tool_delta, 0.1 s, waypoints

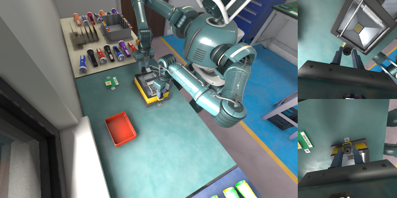R -2 591 686, 0 100 1, 90 0 44, 30. L 98 592 481, 0 100 0, 68 1 73, 29. Base. Camera 690, 4 80 60, 100 -5 0

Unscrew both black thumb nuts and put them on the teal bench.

R499500500500500499470 L500500500500500499471 B501501500
